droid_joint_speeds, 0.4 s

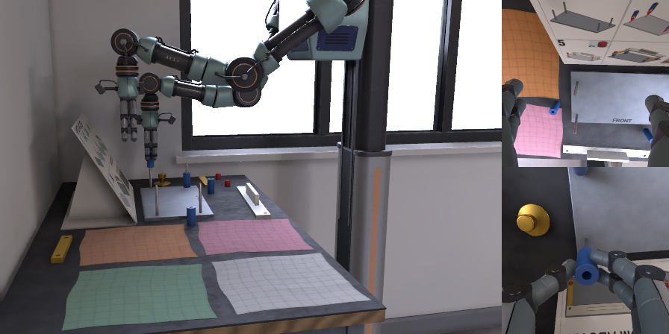R joints 24 -5 77 -5 -101 -88, 550 -200 126, 1 0 -100, 1 100 0, 13, tips 0 -17 145, 12 13 146, -12 15 147. L joints 44 -16 64 -13 -109 98, 613 100 242, 0 0 -100, 0 -100 0, 126, tips 0 75 145, 12 -74 147, -12 -74 147. Torso joints 856. Base. Camera 598 1539 426, -21 -96 -19, -98 22 1

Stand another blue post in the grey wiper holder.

[-0.01, 0.00, -0.07, 0.01, 0.08, 0.00, 1.00, 0.000, 0.000, 0.000, 0.000, 0.000, 0.000, 0.000, 0.000, 0.000, 0.00, 0.00, 0.00, 0.00, 0.00, 0.00, 0.00, 0.000, 0.000, 0.000, 0.000, 0.000, 0.000, 0.000, 0.000, 0.000, 0.000, 0.000, 0.000, 0.000]
